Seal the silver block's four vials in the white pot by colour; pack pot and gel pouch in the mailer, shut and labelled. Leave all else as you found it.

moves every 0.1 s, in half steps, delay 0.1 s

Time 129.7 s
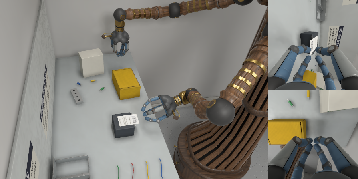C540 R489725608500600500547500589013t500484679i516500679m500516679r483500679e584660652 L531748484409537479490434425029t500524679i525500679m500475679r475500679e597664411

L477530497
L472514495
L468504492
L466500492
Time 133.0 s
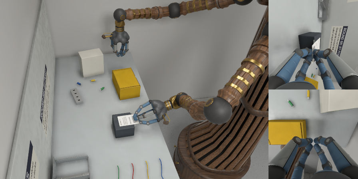C540 R489725608500600500547500588013t500484679i516500679m500516679r483500679e584661652 L519753481409537479490434425003t500511679i511500678m500489679r488501680e595664414

R524530433e495518467 L514474503
R519522448e494508474 L514468503t500491495i490500495m501512494r514500492
R510510478 L510464502t500492496i493500496m501509495r512500493
L508460503
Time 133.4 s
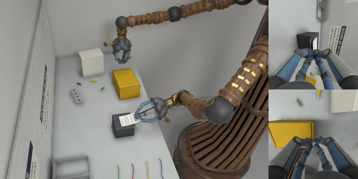C540 R493732594500600501547499589013t500484679i516500679m500516679r483500679e584665646 L521748482410538479490435425002t500511679i511500678m499489679r489500679e596662412

L508454503
L510448504
L510442509502502499500
L504442524501512497500e483454490
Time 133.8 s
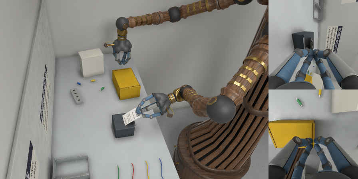C540 R493732594500600500547500588013t500484679i516500679m500516679r483500679e584665646 L523739482410538479490435425002t500511679i511500678m500489679r489500679e596657409

L495448545498526494500i492501495e470436495
L485456563497538493500m501510494e464422498
L479462574498544490500t500492495r513500493e463414500
L480466580500548489500t500491494i490501494m501512493r514500491e464410507
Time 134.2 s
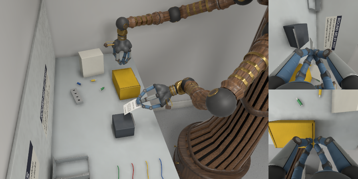C540 R493732594500600500547500589013t500484679i516500679m500516679r483500679e584665646 L522728492409542495474435429002t500511679i511500678m500489679r489500679e590644407

L479472583501550491500t500490494i488501494m501513493r516500491e482434499
L477480584501550493500t500489494i488501493m501514492r516500490e494460496
L477486584500550496500
L475492584501552497500
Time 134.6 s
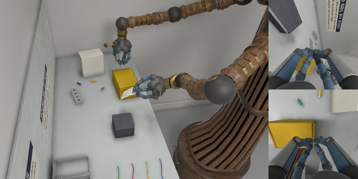C540 R493732594500600500547500589013t500484679i516500679m500516679r483500679e584666646 L517722511416548526447437443002t500511679i511500678m500489679r489501679e586630407

L474496587504552498500
L474502587504550500500
L473506585505550502500i489501494m502514492
L474510583506550504500
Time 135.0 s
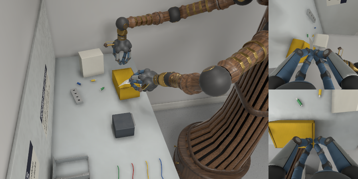C540 R493732594500600500547500589013t500484679i516500679m500516679r483500679e584666646 L511722531432548556429438466002t500511679i511500678m500489678r489500679e581625411

L476516577506546504500
L480518571508542503500
L481520562507538506500
L480524556507534506500e532638541
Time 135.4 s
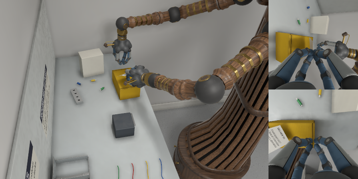C540 R493732594500600500547500589013t500484679i516500679m500516679r483500679e584666646 L506724550455543578423437490002t500511679i511500678m500490678r489500679e582641415

L483528548506528504500e523616553
L491536534506520504500e518594553
L497540519505510502500e518572542
L502536506503504501500t500492496i493501497m501510495r511500494e517552530
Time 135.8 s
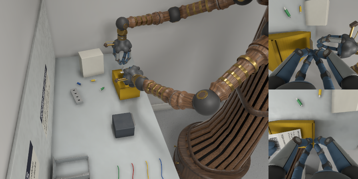C540 R493732594500600500547500589013t500484679i516500679m500516679r483500679e584665646 L503731560471538588424435504002t500511679i511500678m500490678r489500679e587665424

L503530497
L504528494i492501495
L504520494t500492495m502510494
L501508497
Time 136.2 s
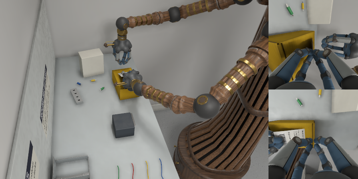C540 R493732594500600500547500589013t500484679i516500679m500516679r483500679e584665646 L503738560473537589425434505002t500511679i511500679m500489679r489500679e590673428

hold
hold
Li492501496
hold
hold
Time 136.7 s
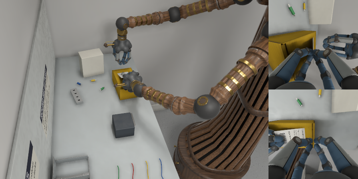C540 R493732594500600500547500589013t500484679i516500679m500516679r483500679e584665646 L503739560473537589425434504002t500511679i512500678m500489679r489500679e591674428

L502496499
hold
hold
hold
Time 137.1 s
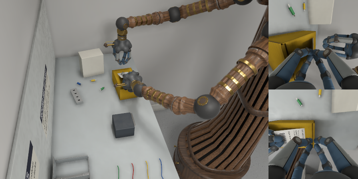C540 R493732594500600500547500589013t500484679i516500679m500516679r483500679e584665646 L503739560473537589425434504002t500511679i512500678m500489679r489500679e591674428

R508508477
R514518455
R517522447500500500500
R515520453 Li492502495
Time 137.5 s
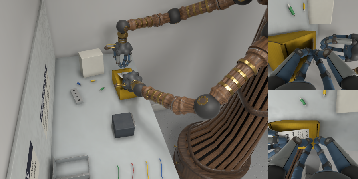C540 R495735587500600500547500589013t500484679i516500679m500516679r483500679e583667644 L503739560473537589425434504002t500511679i512500678m500489679r489500679e591674428

R513526460
R512530471e495506478
R508530484
R503526492
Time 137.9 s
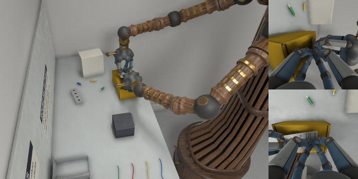C540 R497741579500600500547500588013t500484679i516500679m500516679r483500679e583670639 L503739560473537589425434504002t500511679i512500678m501490678r489501679e591674428

R504522498
R503514501
R503510503t500499500
Lt500491495i492502496
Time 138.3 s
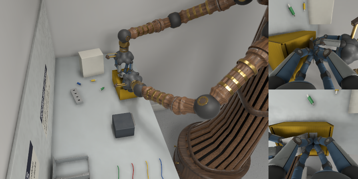C540 R497745579500600500547500588011t500485678i515500678m500516679r484500679e584671637 L503739560473537589425434505002t500511679i512501678m501489679r489500679e591674428

Ri502500501
Rt500498501i503500501
Lt500493496i494501497m501507496r509500495
Rt500497502i504500502m499500501 Lt500498499i498500499m500503499r503500499
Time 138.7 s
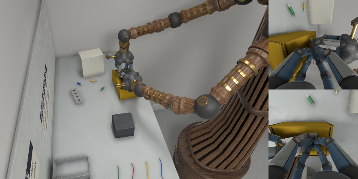C540 R497745579500600500547500588012t500485678i514500678m500516679r484500679e584672637 L503739560473537589425434505002t500511679i512501678m501489679r489500679e591674428

Lt500501500i501500500m500499500r499500500
Ri504500502 Lt500501500i501500500m500499500r499500500
Rt500496502 Lt500502500i502500500m500498500r498500500
Ri504500502 Lt500502500i502500500m500497500r498500500
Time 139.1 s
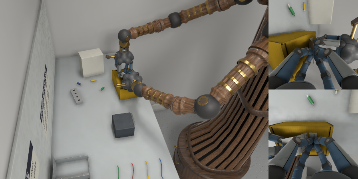C540 R497745579500600500547500588011t500485678i515500678m500516679r484500679e584672637 L503739560473537589425434504005t500513680i514501679m501488679r487500680e591674428

Rm499501500 Lt500506499i505500499m500493499r494500499
Lt500510499i511500500m499487500r489500499
Rt500495502i505500502 Lm498485500
Rt500495503 Li509500501m497486501r493500500
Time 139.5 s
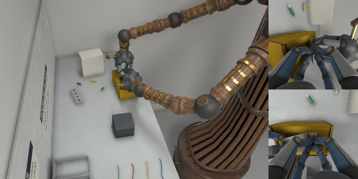C540 R497745579500600500547500588011t500485678i515500678m500516679r484500679e584672637 L503739560473537589425434504015t500519679i518500678m503484677r483500679e591674428

Li503500501m497490501
Li499500500m497494501
Rm501500500
Rt500495502 Lm498500501
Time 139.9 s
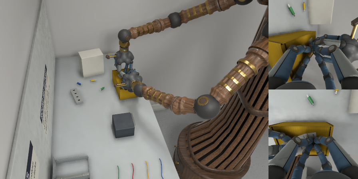C540 R497745579500600500547500588013t500484679i517500679m499516679r484500679e584672638 L503739560473537589425434504034t500524679i525500679m500470678r476500679e591674428

Lm498502501
Lm499503501
Lm500503500
Ri502501502 Lm500503500
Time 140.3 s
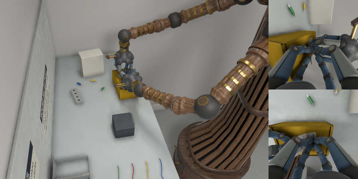C540 R497745579500600500547500588013t500484679i517499679m500516679r484500679e584672638 L503739560473537589425434504032t500524679i524500678m498472679r476500679e591674428

Rt500494502i503501502m500501500r498500500 L502498499m501504500
Rt500489502i508501502m500505500r494500500 L504498490
Rt500488502i510501501 L508498477m502504499
L511498469m501505498
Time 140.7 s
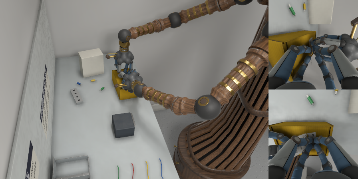C540 R497745579500600500547500588016t500482679i517499679m500517679r482500679e584672638 L503739559473537589425434504031t500524679i524500678m499473680r476500679e591674428

Rt500492502 L514496466m499504498
Rt500494502 L518494455
Rt500496502 L521490446m499501499
L520484439m500499500
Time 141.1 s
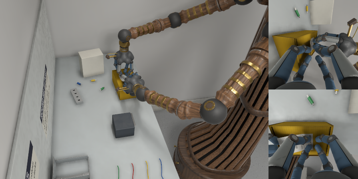C540 R497745579500600500547500588026t500475679i524500679m500521679r478500679e584672638 L506739549472537589425434504026t500524679i524500678m500478679r476500679e596673421

Rt500497503i501501501 L519478438
R504492498 L520462444
R506472498t500498502i500500501 L518444451
R509462481t500501500i497499499 L516430456
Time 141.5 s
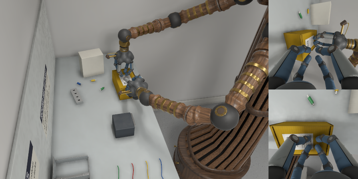C540 R497744578500600500547500588029t500473681i525501680m500521679r478500679e584672638 L510732536472537589425434504027t500524679i524500678m500477679r476500679e603669411

R515466463t500504498e485486485 L515424459
R518480449t500504498e484490477 L512444473
R518494449e488496471 L506476489
R514512461t500502499i499500500
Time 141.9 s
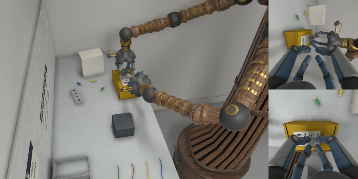C540 R500738570500600500547500588025t500477679i523500679m500521679r478500679e582670636 L513719528473537589425434504027t500524679i524500678m500477679r476500679e606658400

R508528484
R505532496
R503524501
R503514501 L503498503
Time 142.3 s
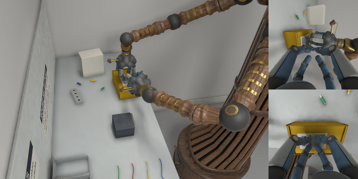C540 R501744566501600500547499588024t500478679i522500679m500521679r478500679e582672632 L513719528473537589425434504027t500524679i524500678m500477679r476500679e606658400

R505510502
R503506503
hold
R503506503
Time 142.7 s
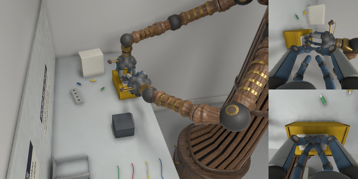C540 R501745565500600500547500588023t500479678i522500679m500521679r478500679e583673631 L513719528473537589425434504027t500524679i524500678m500477679r476500679e606658400

hold
Rt500499501
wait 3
L502498504
hold
Ri501499501 L502498504
hold
Rt500498501
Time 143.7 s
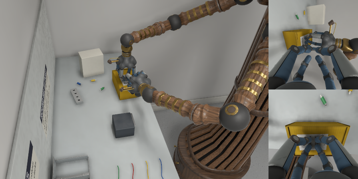C540 R501745565500600500547500588023t500479679i521500679m500521679r478500679e583673632 L513719529473537589425434504027t500524679i524500678m500477679r476500679e606658401

hold
R503498503t500494501i505499501m500504500r496500500 L501496502t500504500i505500500m500495500r496500500
R503472503t500487501i512499501m500510500r491500500 L501484502t500510500i510500500m500489500r490500500
R500444506t500480501i520500500m500515500r486500500e486474508 L503472503t500513500i513500500m500487500r487500500
R498424516t500488499i513500499m500513500r488500500e483466516 L505466502
R496420528t500496499i507501499e484466518 L505466502
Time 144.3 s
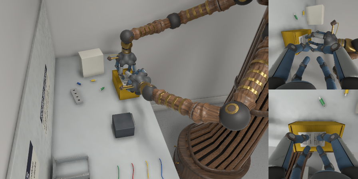C540 R501737566500600500547500588049t500463680i535499679m500532679r468500678e582671633 L513716529473537589425434504048t500535679i533500678m500467678r466500678e605656400

R492418534i501501500e485464517 L503468501
R490418537e485462517 L501472502
R490418539e484460518
R492430534i499500500e487466514
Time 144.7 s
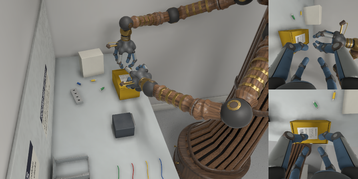C540 R499720573500600500547500588055t500462679i538500679m500537679r463500679e579664639 L513709529473537589425434504055t500537679i537500678m500463679r463500679e604650398

R497460519e491478504 L503498501
R500488506
hold
hold
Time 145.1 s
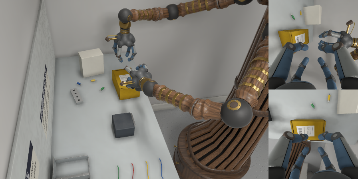C540 R497712577500600500547500588055t500462679i537500679m500537679r463500679e578659641 L513709529473537589425434504055t500537679i537500678m500463679r463500679e604650398

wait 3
R503500503
hold
hold
R512538482
R519578462
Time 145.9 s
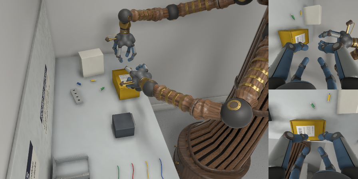C540 R498712577500600500547500588055t500462679i537500679m500537679r463500679e578659641 L513709529473537589425434504055t500537679i537500678m500463679r463500679e604650398

R522596454e509542466
R521590457e508534468
R518580471e510532472
R510568487e510526478
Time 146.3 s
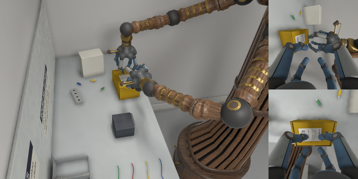C540 R501731567501600500547499588055t500462679i537500679m500537679r463500679e581668635 L513709529473537589425434504055t500537679i537500678m500463679r463500679e604650398

R507554495e506518484
R504538500
R503524503
R501514502
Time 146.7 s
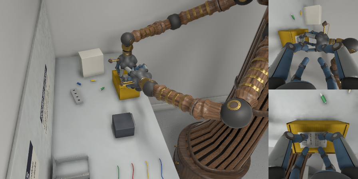C540 R502743565501600500547499588055t500462679i537500679m500537679r463500679e583673632 L513709529473537589425434504055t500537679i537500678m500463679r463500679e604650398

R503508501
R503506503
Rt500499501i501498501
hold
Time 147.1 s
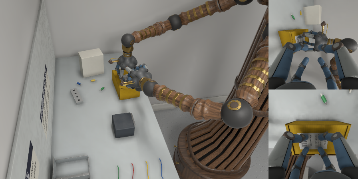C540 R502745565499600500547500588054t500463678i537501678m500537679r463500679e583673632 L513709529473537589425434504055t500537679i537500678m500463679r463500679e604650398

hold
R503478503t500499501
R502450506
R498428512e482468510
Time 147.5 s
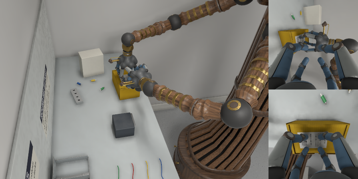C540 R502742566500600500547500588055t500462679i538500679m500537679r463500679e583673633 L513710529473537589425434504055t500537679i537500678m500463679r463500679e604651398

R498420520e481462517
R495416528i500501500e484462518
R492418534e485464515
R492418534e485462515
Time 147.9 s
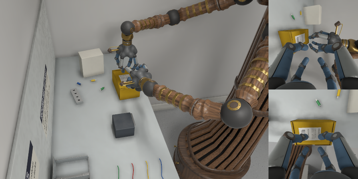C540 R501725570500600500547500588055t500462679i538500679m500537679r463500679e581667637 L513709529473537589425434504055t500537679i537500678m500463679r463500679e604650398

R494424531e484462513
R495450519
hold
hold
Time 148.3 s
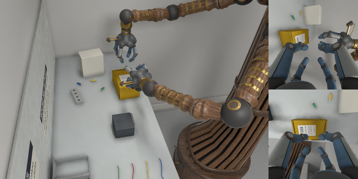C540 R499712575500600500547500588055t500462679i538500679m500537679r463500679e579660641 L513709529473537589425434504055t500537679i537500678m500463679r463500679e604650398

hold
hold
hold
hold
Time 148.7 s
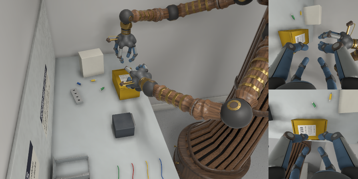C540 R499712575500600500547500588055t500462679i538500679m500537679r463500679e578660641 L513709529473537589425434504055t500537679i537500678m500463679r463500679e604650398

hold
hold
hold
hold
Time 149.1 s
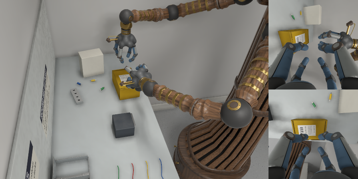C540 R499712575500600500547500588055t500462679i538500679m500537679r463500679e578660641 L513709529473537589425434504055t500537679i537500678m500463679r463500679e604650398

hold
R503498503
done
